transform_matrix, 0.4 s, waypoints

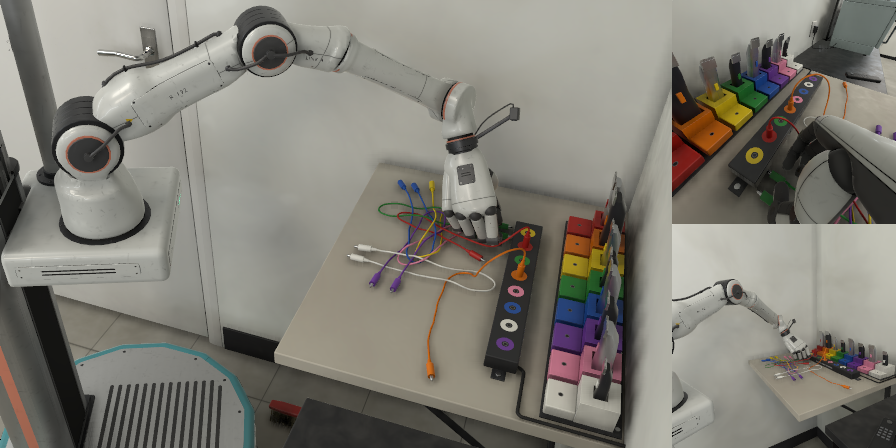R 852 13 12, 44 6 -89, -23 -96 -17, 9, tips 24 45 155, 25 89 157, 9 62 105, -14 57 94, -30 55 85. Base. Camera 392 -1119 919, 8 79 -61, 100 -9 2
matrix: 0.865 -0.232 0.445 0.852 -0.285 -0.957 0.056 0.013 0.413 -0.175 -0.894 0.012; gripper: 0.009; thumb: 0.024 0.045 0.155; index: 0.025 0.089 0.157; middle: 0.009 0.062 0.105; ring: -0.014 0.057 0.094; little: -0.030 0.055 0.085
base: 0.000 0.000 0.000

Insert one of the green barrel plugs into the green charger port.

matrix: 0.865 -0.232 0.445 0.855 -0.285 -0.957 0.055 0.012 0.413 -0.174 -0.894 0.001; gripper: 0.010; thumb: 0.024 0.044 0.155
